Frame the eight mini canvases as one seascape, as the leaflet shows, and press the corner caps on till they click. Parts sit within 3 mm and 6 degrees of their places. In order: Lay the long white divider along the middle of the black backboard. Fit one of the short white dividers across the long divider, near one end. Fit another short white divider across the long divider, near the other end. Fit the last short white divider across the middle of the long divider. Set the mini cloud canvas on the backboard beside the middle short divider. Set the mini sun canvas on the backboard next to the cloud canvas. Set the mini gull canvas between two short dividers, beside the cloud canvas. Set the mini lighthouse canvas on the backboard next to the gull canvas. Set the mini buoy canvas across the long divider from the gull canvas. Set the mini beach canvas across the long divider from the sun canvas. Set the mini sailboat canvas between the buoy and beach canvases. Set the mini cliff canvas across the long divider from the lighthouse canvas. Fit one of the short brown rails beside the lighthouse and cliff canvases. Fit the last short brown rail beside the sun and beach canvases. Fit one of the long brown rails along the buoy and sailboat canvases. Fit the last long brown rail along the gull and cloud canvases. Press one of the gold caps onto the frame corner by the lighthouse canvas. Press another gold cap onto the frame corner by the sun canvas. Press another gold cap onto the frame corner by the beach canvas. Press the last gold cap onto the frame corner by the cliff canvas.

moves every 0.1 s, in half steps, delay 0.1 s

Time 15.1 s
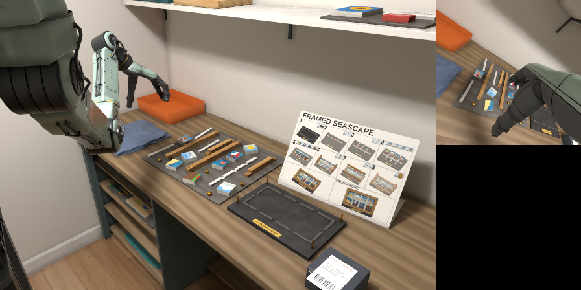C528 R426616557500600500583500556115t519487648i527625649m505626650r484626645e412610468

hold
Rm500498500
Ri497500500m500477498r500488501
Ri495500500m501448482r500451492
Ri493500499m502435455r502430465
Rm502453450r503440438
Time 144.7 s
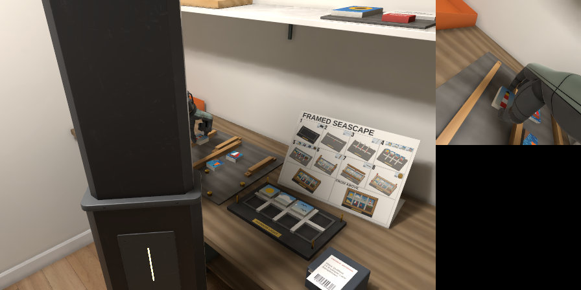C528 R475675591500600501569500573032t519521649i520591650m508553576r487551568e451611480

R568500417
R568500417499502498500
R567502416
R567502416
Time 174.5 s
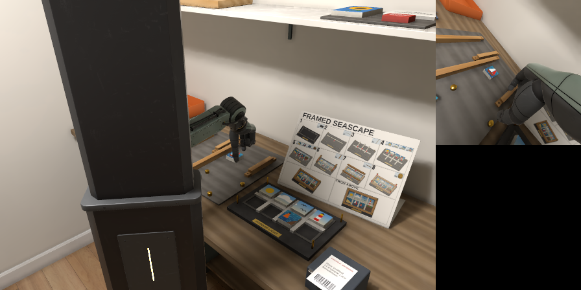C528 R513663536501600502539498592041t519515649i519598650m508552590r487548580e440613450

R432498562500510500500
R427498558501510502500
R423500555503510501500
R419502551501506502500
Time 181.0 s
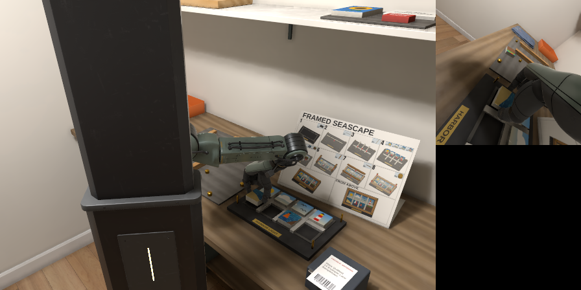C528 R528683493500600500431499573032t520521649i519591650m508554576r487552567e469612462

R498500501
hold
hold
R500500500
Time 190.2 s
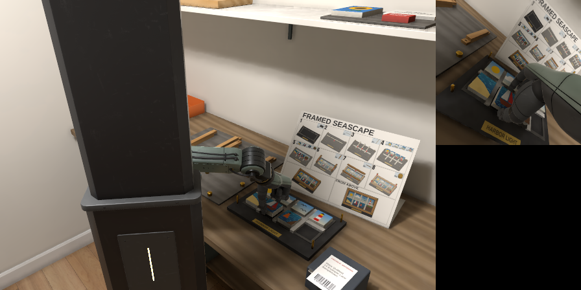C528 R539683479500600500572500569033t520520649i519590650m508554576r486551567e435613460

hold
R500500500
R501502502500502500500
R501504502
R501506502500502500500
R500506500
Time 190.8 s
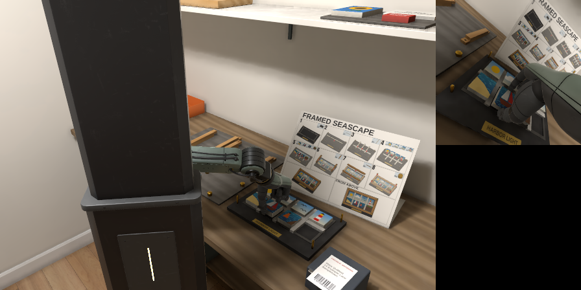C528 R539684479500600500573500569033t520520649i519590650m508554576r486551567e435613460

R500508500
R498508501
hold
R500502500
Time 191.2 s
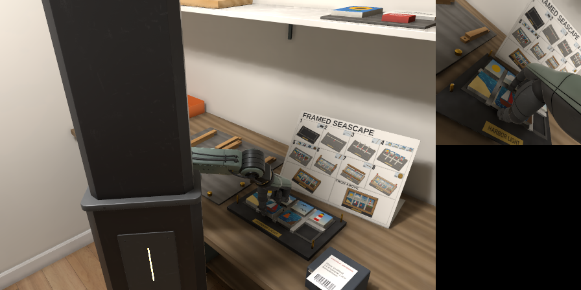C528 R539685479500600500573500568033t520520649i519590650m508554576r486551567e435613460

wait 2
Rt500509499i501491499
Rt500503500i500497500
R500500500t500499500i500501500
hold
Rt500499500i500501500
R500498500i500501500
R499492498503500498500t500497500i500503500
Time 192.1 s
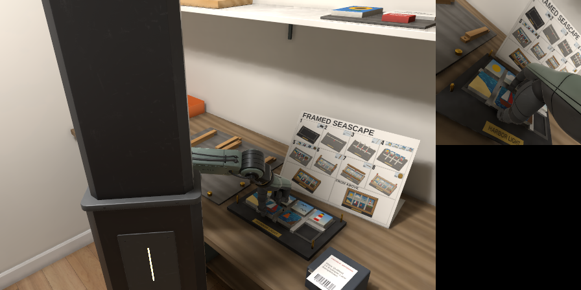C528 R539685479500600500573500568036t520518649i519592650m508554576r486551567e435613460

R499488498504500495500t500496500i500505500m500499503r500499503
R502492503504500495500t500497500i500504500m500499507r500499506
R507496508504500495500t500499500i500502500r501499506
R509498508504500495500t500501500m500500507r501499507
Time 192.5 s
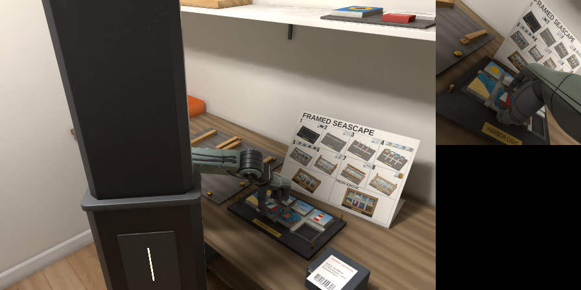C528 R539684479503600502573496568041t519515649i519596650m508553579r486550570e434612460

R509500508m500500507r500499506
R506502506502500499500m500499506r500499505
Rr500499503
hold
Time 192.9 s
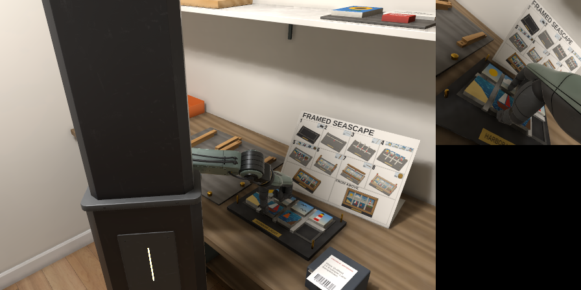C528 R541684481505600505573493568040t519516649i519597650m508553588r486549578e435613460

Rm500500501
R500496500
R500482500
R501464502500502500500t500499500i500501500
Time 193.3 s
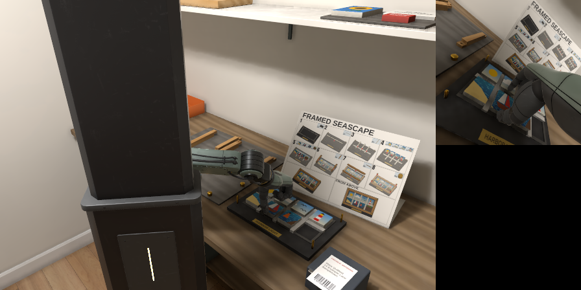C528 R541683481505600505573493568040t519516649i519597650m508552589r487548580e435613460

R503440510500504500500
R506424522500508500500
R508424542501518502500
R511432556501524502500
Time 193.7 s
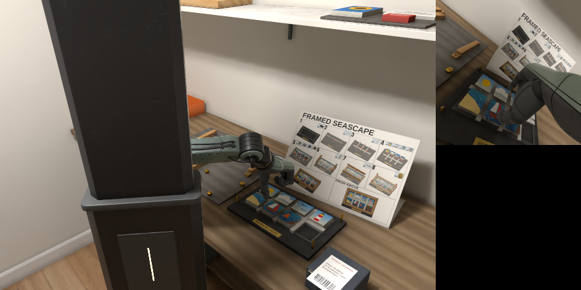C528 R542669485506600504577493564041t519515649i519597650m508552590r487548580e433612459

R514446565500526500500
R514460568500528500500
R510470570500528500500
R504478571500528500500
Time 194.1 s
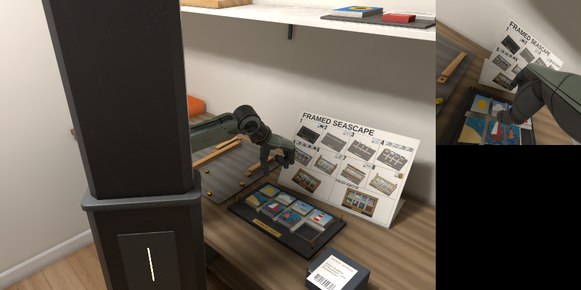C528 R545658499506600502588494546041t519515649i519597650m508552590r487548580e434612455

R500484573503528501500
R492496574503528501500
R483508574501526502500
R471520570499526503500
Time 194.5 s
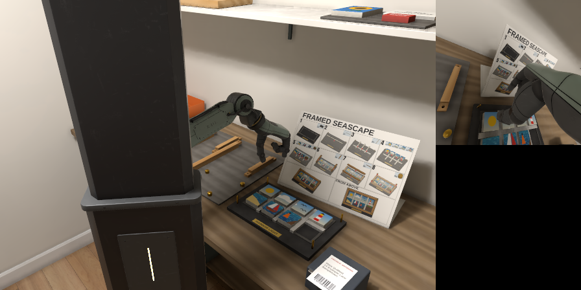C528 R544656515506600501596494526041t519515649i519597650m508552590r487548580e441613454

R457538557500528504500
R448550541500530504500
R450546526502532503500
R452536521502534503500
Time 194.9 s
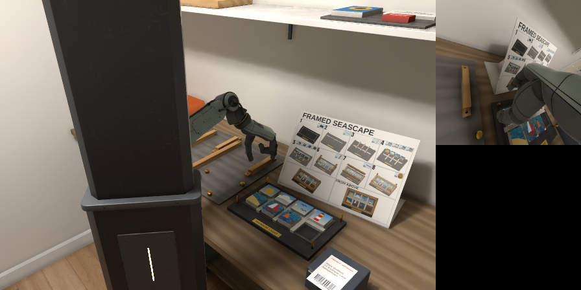C528 R534664527504600500600496504041t519515649i519597650m508552590r487548580e446614455

R445530520502536503500
R434526522499536503500
R417524520499532503500
R405522520500530504500
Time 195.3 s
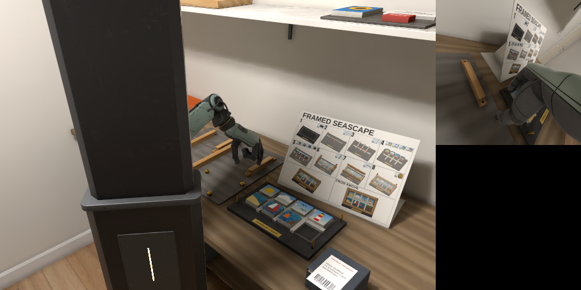C528 R520671531503600499597497477041t519515649i519597650m508552590r487548580e449614457

R401518515500526504500
R399514512500520504500
R397514508500516504500
R396514507500514504500
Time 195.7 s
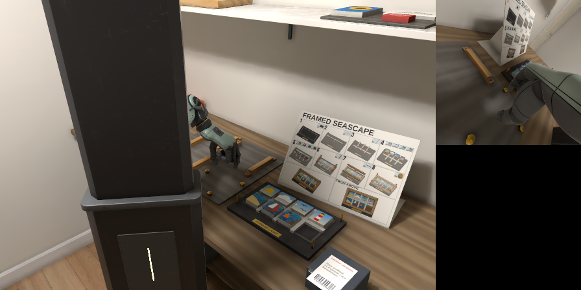C528 R498674534503600500591497459041t519515649i519597650m508552590r487548580e449614458

R395514505500512504500
R401512504499508505500
R416510502500506507500
R434510501
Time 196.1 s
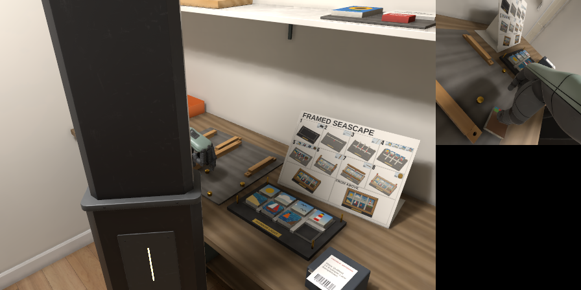C528 R476677535503600500588498452041t519515649i519597650m508552590r487548580e450614460

R454510501500502504500
R473506501
R488504500
hold
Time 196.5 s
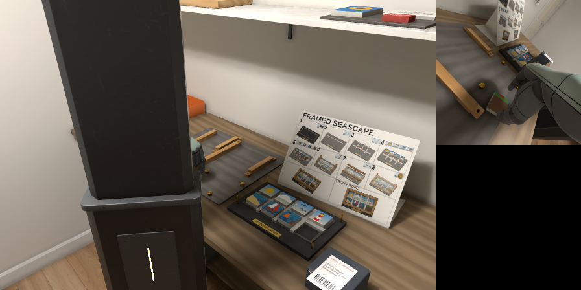C528 R467679535502600500587499450041t519515649i519597650m508552590r487548580e449614461

hold
hold
R500520500499500503500
R502540499
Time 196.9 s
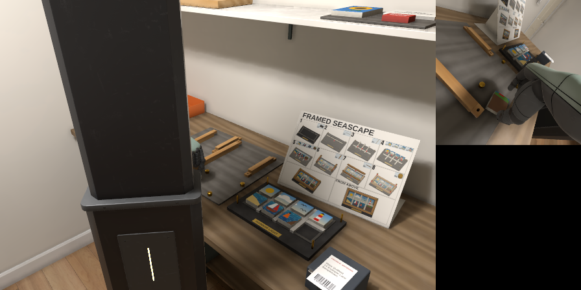C528 R467679535500600500587500450041t519515649i519597650m508552590r487548580e449614461

R503540501
R501530502t500502500i500499500
R500522500t500505500i500496500
R499514498i500495500
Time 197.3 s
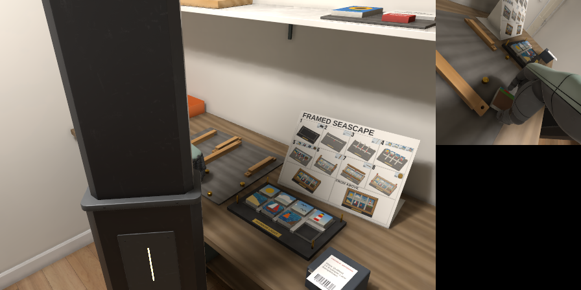C528 R467688535500600500587500450040t519516649i519597650m508552590r487548580e449614463

R500506500t500504500i500495500
R500502500t500504500i500494500
Rt500499500i500498500
Rt501503499i501495499m500500499
Rt501507499i501492499m500500497r500501497
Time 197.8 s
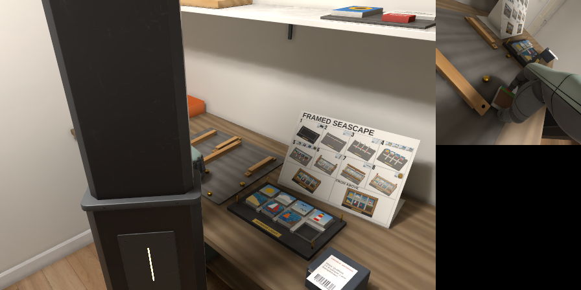C528 R467689535500600500587500450034t519519649i519592651m508552590r487548580e449614463

Rt501511498i502490498m500499496r500500496
R500496500i501491499m500500496
R500482500t500512499i501490499m500500496r500500497
R503464501t500511499m500500496r500500497
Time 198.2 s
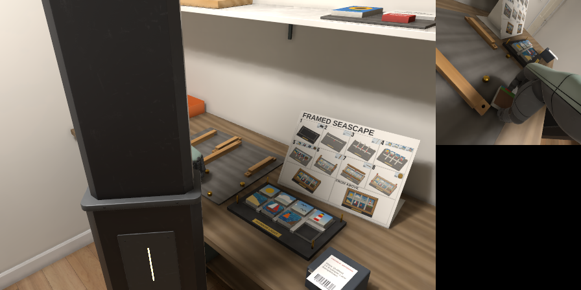C528 R467689535500600500587500450032t520520648i520590650m508552586r487548576e449614463

R515444498500496500500m500500496r500500497
R533434497500490500500i501489498m500500496r500501497
R561442498500484500500m500500496r500501497
R585454495500478500500
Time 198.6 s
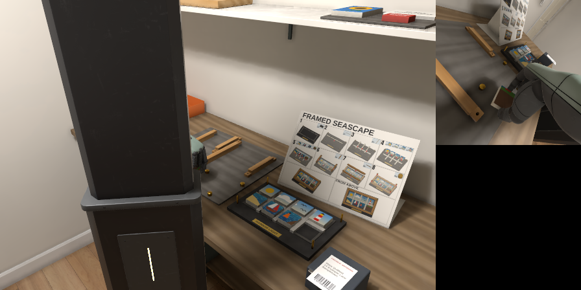C528 R471677534499600500589501454032t519521649i519591650m508552581r487549572e450614459

R597466493499474498500m500501497r500501497
R601474491499470498500
R602482490501470497500
R603486487501470497500m500501499r500501498
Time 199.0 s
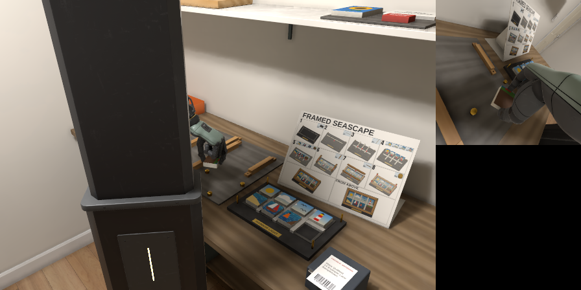C528 R491669533498600499596502472032t519521649i519591650m508553577r487550569e449613453

R599490485501468497500
R595492485502468496500
R592494484501468495500
R590496481500468496500
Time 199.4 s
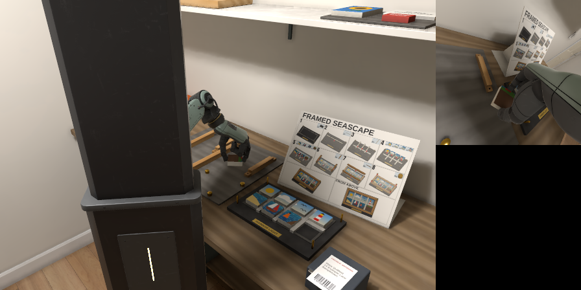C528 R513667530497600499600503496033t519521649i519591650m508554576r486551567e446613451

R586500476501466497500
R577502470502464496500
R562504455502466496500
R543510438501468497500
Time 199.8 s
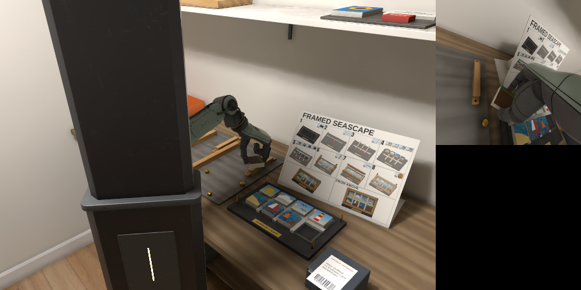C528 R531667525498600499598502522033t519521649i519591650m508554576r486551567e444613453

R534514426501474497500
R531512418501480497500
R530510416501484497500
R533510417499486498500
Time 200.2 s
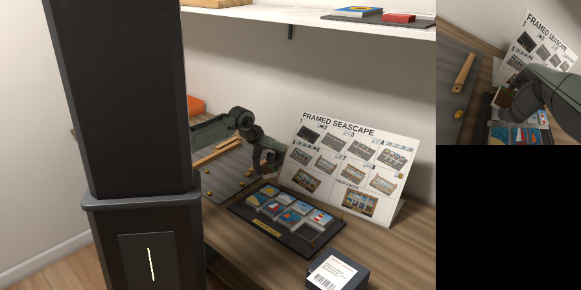C528 R540669510499600500591501542033t519521649i519591650m508554576r486551567e439613453

R533510417497488499500
R535508416499488498500
R536508415499486498500
R539510411498484501500
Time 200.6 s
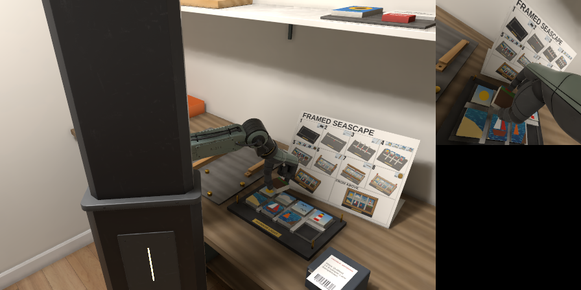C528 R547671491500600500586500551033t519521649i519591650m508554576r486551567e439613457

R539512406498484501500
R539514404497486499500
R539518406497486499500
R534520414498486501500
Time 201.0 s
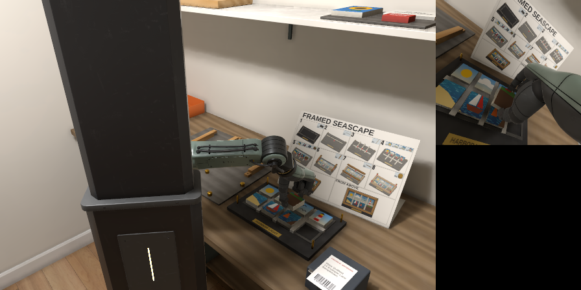C528 R556674471500600500579500561033t519521649i519591650m508554576r486551567e450614459

R530522423498486501500
R520526447
R512530472498496501500
R503526489
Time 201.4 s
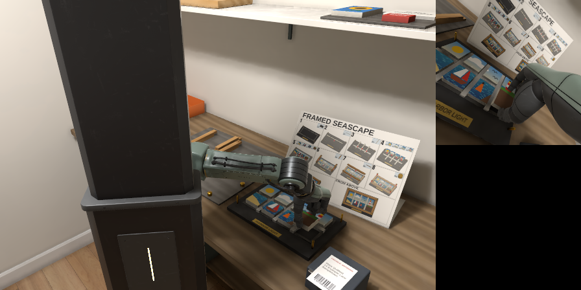C528 R563679454500600500573500568033t519521649i519591650m508554576r486551567e462613455

R501514497
R498508501
hold
hold
